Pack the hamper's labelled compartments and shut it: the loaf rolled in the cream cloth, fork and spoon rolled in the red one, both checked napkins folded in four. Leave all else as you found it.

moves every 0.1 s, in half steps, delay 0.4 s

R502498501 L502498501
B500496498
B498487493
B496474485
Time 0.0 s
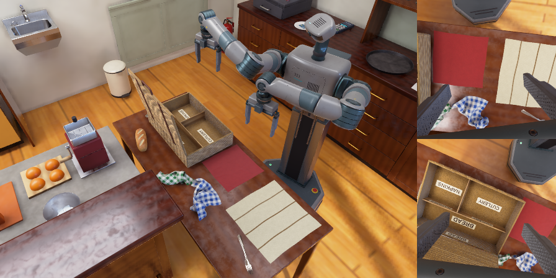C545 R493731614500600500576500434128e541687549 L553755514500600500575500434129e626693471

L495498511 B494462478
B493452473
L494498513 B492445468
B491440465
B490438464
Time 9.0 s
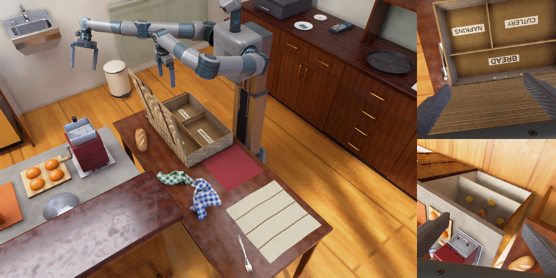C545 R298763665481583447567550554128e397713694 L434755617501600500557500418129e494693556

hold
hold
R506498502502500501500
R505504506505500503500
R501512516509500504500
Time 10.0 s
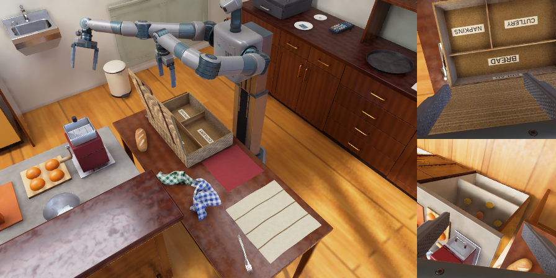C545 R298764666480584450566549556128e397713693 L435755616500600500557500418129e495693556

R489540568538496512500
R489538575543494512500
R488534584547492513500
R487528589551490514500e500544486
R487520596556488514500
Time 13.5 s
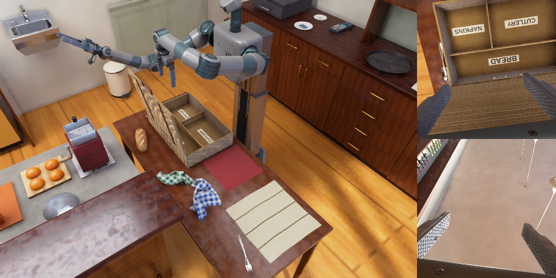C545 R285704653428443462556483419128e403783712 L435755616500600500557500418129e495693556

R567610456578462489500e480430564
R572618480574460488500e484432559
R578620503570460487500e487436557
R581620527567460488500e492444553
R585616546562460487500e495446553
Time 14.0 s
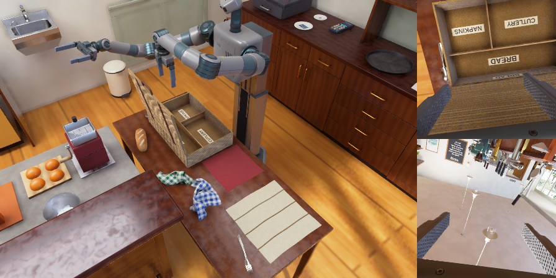C545 R293722630440485421576521438128e396769728 L435755616500600500557500418129e495693556

R587610565558458487500e498448549
R589602579553458483500e501452547
R590592591549460482500e501454544
R591580597544462482500e504458544
R589568603539462483500e505462542
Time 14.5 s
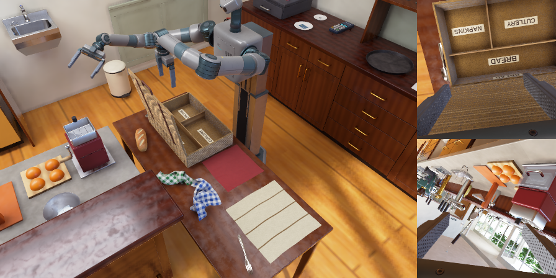C545 R309749632466532412591536478128e394757742 L435755616500600500557500418129e495693556

R588558605534464479500e505464538
R585546605529466479500e506470533
R582536603526468479500e509472533
R577526599522468482500e508478527
R572518593518472481500e506480523
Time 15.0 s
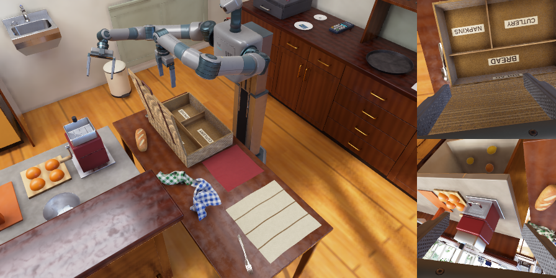C545 R328770651496563422595526515128e395749754 L435755616500600500557500418129e495693556

R566512587515474481500e507480522
R562506579512476482500e508482520
R555504572510480485500e506484519
R549500563507482486500e505490513
R543500554506484487500e506492512
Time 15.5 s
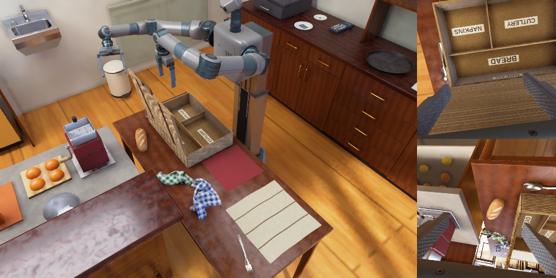C545 R344778672522574437591508540128e398743763 L435755616500600500557500418129e495693556

R537498545505486489500e504492508
R531498536504490491500
R523496526502492494500
R516496516
R510496507501498498500
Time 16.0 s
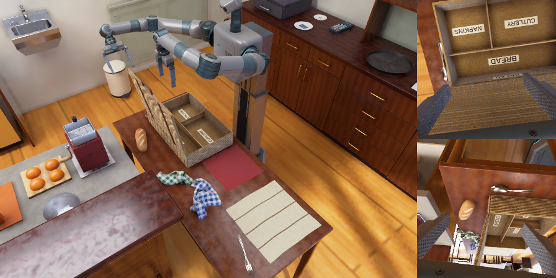C545 R354780686538575445585495553128e400740769 L435755616500600500557500418129e495693556

R508498503
hold
hold
hold
hold
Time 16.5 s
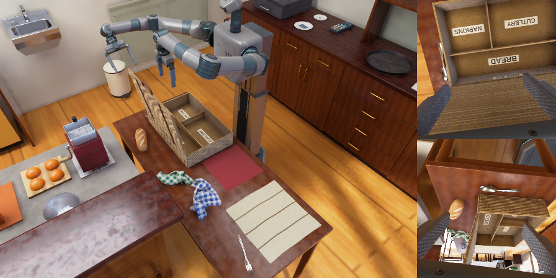C545 R358780690543574448582492556128e401739771 L435755616500600500557500418129e495694556

R502496497
R501496496
hold
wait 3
R498504482
R488514460500502500497
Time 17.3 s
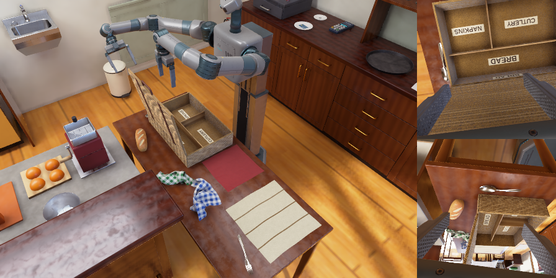C545 R358780690543574448582491556128e401739771 L435755616500600500557500418129e495694556

R481524433
R474532414502504501497
R472536403502506501500
R477538399502508501500e472512410
R483538398500508500500
R488540397502508501495
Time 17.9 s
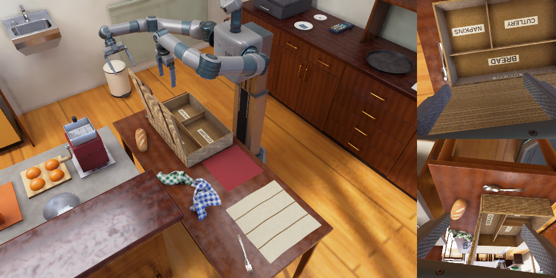C545 R356782685543574448583491556125e398741766 L435755616500600500557500418129e495694556

R496544397502508501500
R503542397502506501500
R512544399500506500500
R519544402500506500497
R529544401e498522436
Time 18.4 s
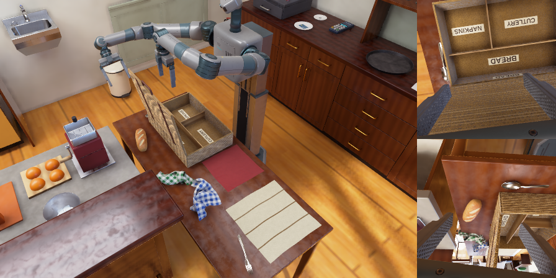C545 R350791664541574447585490552117e393744748 L435755616500600500557500418129e495693556

R535540403
R541538405
R546538405502502501497
R548540406
R549540408e505522436
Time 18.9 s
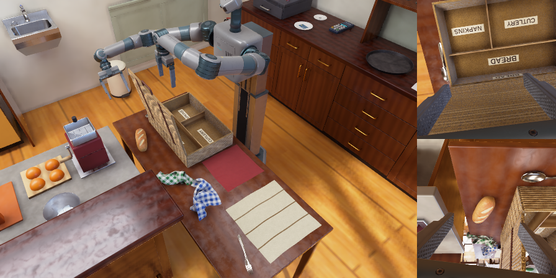C545 R352801642539574446587489548114e392749733 L435755616500600500557500418129e495693556

R551544412e509526438
R554552418e511530442
R555560424e514536444
R555566431e516540448
R553572437e518544449
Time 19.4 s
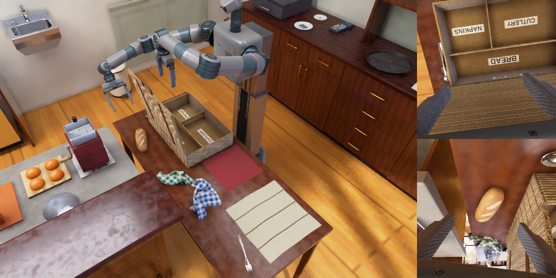C545 R361810621539575446587489547111e392754722 L435755616500600500557500418129e495693556

R553576444e520546453
R544566457e518540459
R535550471e516532470
R521528483e510518478
hold
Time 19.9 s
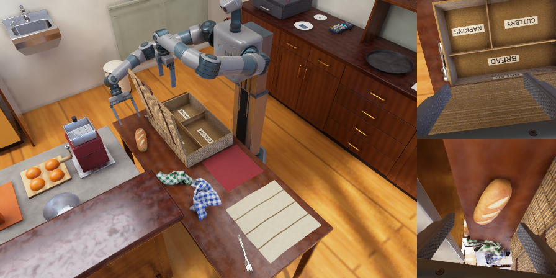C545 R372823605539575446587489547111e394761711 L435755616500600500557500418129e495693556

hold
hold
hold
R503500499
R505502496
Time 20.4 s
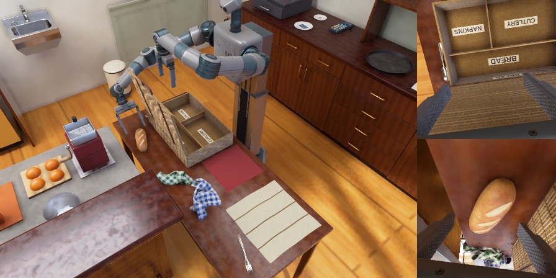C545 R378833599539575446587489547111e397767707 L435755616500600500557500418129e495693556

R508506496
R509508494
R510508492
R510508492
R510508492
R511510495
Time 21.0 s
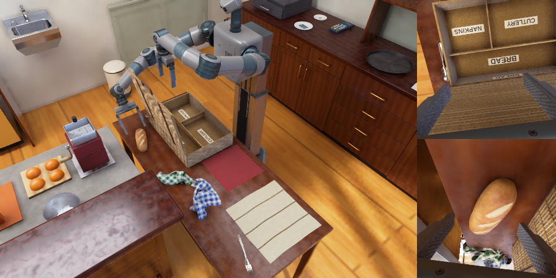C545 R378835598538575446587489547111e397767706 L435755616500600500557500418129e495693556

R511510495
R509510494
R509508494
R509508494
R510508492
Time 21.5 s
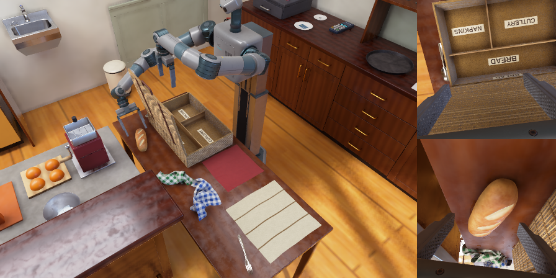C545 R380837597538575446587489547111e398768705 L435755616500600500557500418129e495693556

R510508492
R510508492
R509508494
R509508494
R509508494
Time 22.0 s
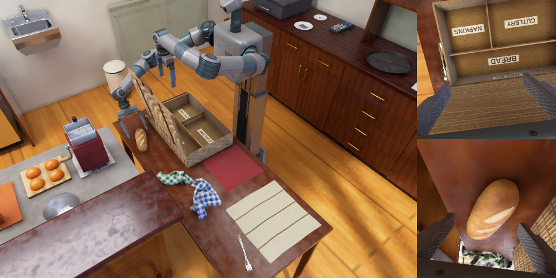C545 R381839595538575446587489547111e399770703 L435755616500600500557500418129e495693556

R509508494
R509508494
R509508494
R509510494
R512510494
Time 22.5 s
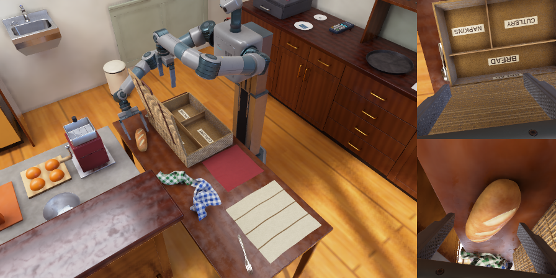C545 R382842594539575446587489547111e400771702 L435755616500600500557500418129e495693556

R512510494
R510508492
R509508494
R509508494
R509508494
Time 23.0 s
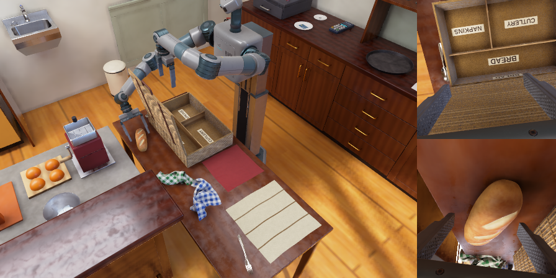C545 R384844592539575446587489547111e400773700 L435755616500600500557500418129e495693556

hold
R504502498
hold
hold
hold
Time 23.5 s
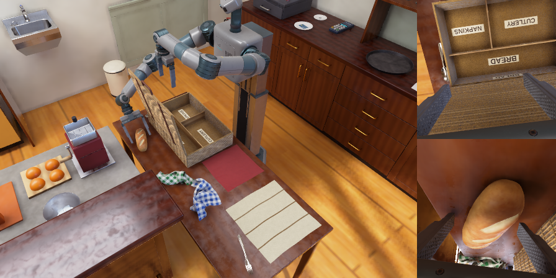C545 R385847591539575446587489547111e401774699 L435755616500600500557500418129e495693556

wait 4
R503498502499500502497
hold
R503498502500500500497
hold
R503496499500500500497
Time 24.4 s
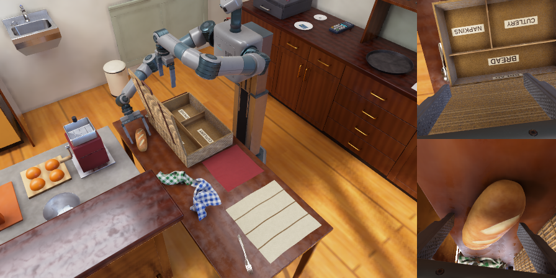C545 R385847591538575446587489547110e402775699 L435755616500600500557500418129e495693556

hold
R502496501500500500497
hold
R503498502500500500497
hold
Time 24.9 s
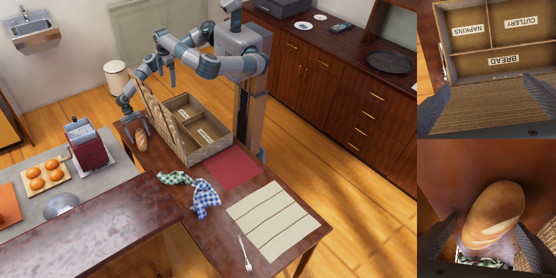C545 R385847591538575446587489547102e402775699 L435755616500600500557500418129e495693556

R504498501500500500497
hold
R503498499500500500497
hold
R502498501500500500497
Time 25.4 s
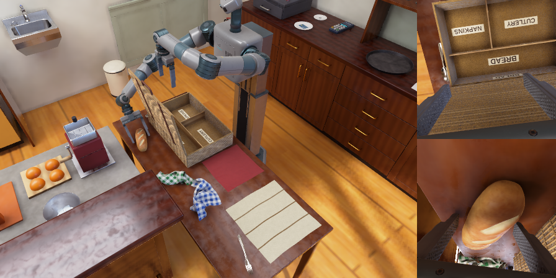C545 R385847591538575446587489547093e402775699 L435755616500600500557500418129e495693556

hold
R503496502500500500497
R504496501
R503496499499500502497
hold
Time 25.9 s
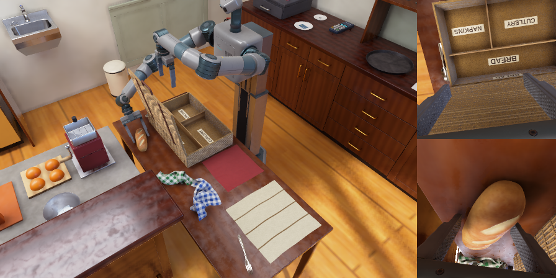C545 R385847591539575446587489547087e402775699 L435755616500600500557500418129e495693556

R502498501500500500497
hold
R504498501500500500497
hold
R504498501500500500497
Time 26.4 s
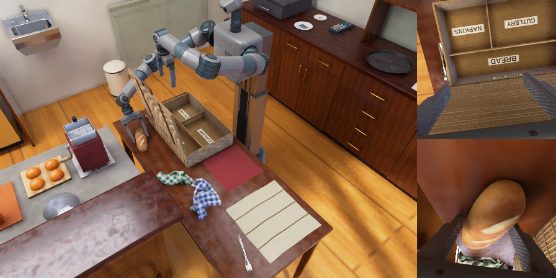C545 R385847591538575446587490547078e402775699 L435755616500600500557500418129e495693556

hold
R502498501500500500497
hold
R502496501500500500497
hold
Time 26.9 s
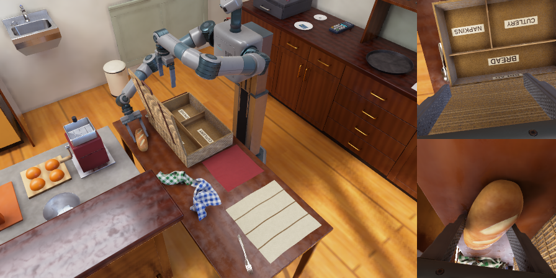C545 R385847591539575446587489547072e402775699 L435755616500600500557500418129e495693556

R503498499500500500497
hold
R503498499499500502497
hold
hold
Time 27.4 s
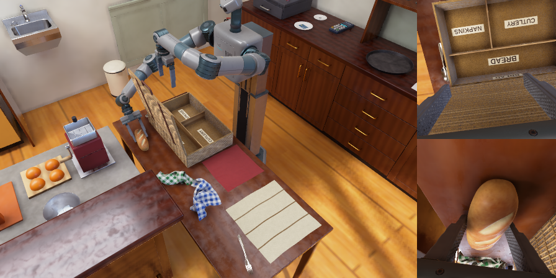C545 R385847591539574446587489548066e402775699 L435755616500600500557500418129e495693556

R503496502502500501497
R502490501e498488492
R499480504
R494466505500500500497
R492458509
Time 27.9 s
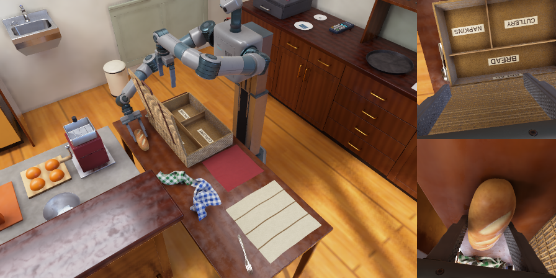C545 R385847591539574445587490548062e402775699 L435755616500600500557500418129e495693556

R489454512498500499497
R488456518
R482458522
R482462526
R480466530500500500497
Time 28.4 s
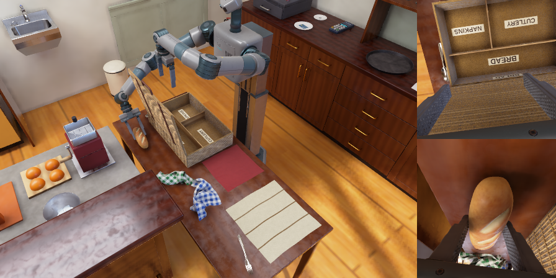C545 R384842592538575446587489547058e400772700 L435755616500600500557500418129e495693556

R478472531500500500496
R483478527500500500508
R490484522500500500508
R494488513
hold
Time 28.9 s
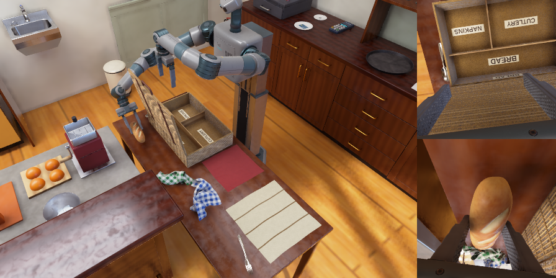C545 R380834597538574445588489547056e398768705 L435755616500600500557500418129e495693556

hold
hold
hold
R504498501
hold
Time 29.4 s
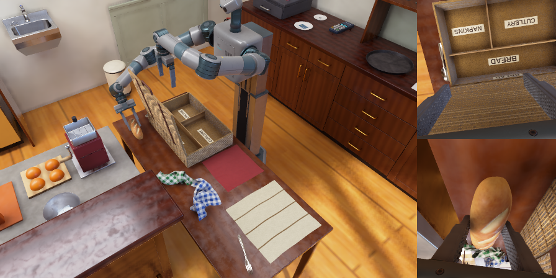C545 R377832600539574445588489547055e397767708 L435755616500600500557500418129e495693556

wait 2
R492486512e496488495
R481474524
R464460541
R457452555
R450448565
R449446570
R450448572
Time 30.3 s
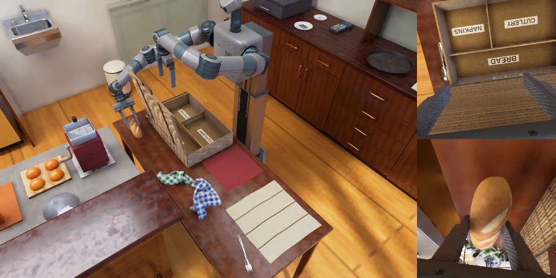C545 R375830603538574445588490547055e396765709 L435755616500600500557500418129e495693556

R450450572e490468525
R452452574
R454456577
R456460581
R459464584
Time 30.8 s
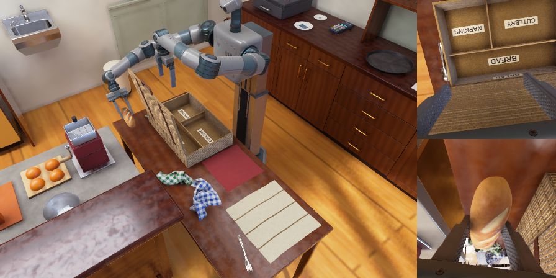C545 R364819617538574445588490547055e394760718 L435755616500600500557500418129e495693556

R464466587
R467468589
R474468591e497478539
R477470593
R486470595
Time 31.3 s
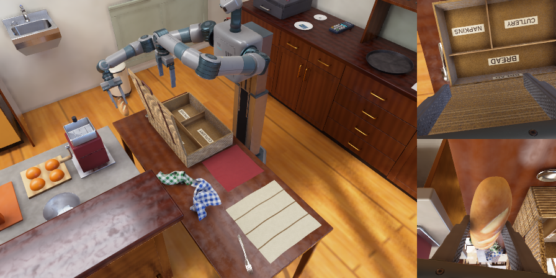C545 R353811634538574445588490547055e392755726 L435755616500600500557500418129e495693556

R496470594
R520470587500498500500
R547472576500496500500
R571474566500494500500
R583478560500492500500e525492590
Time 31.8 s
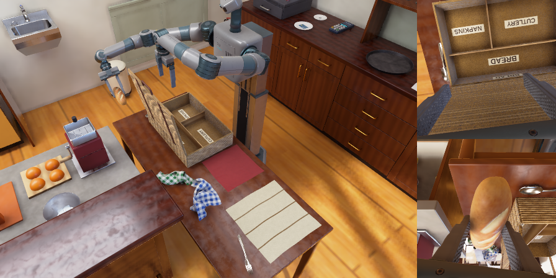C545 R348805654538574445588490547055e392751738 L435755616500600500557500418129e495693556

R587482557e530488591
R589484554501494498500e533486586
R589486554499494497500
R590488553499494497500
R590488553499494497500
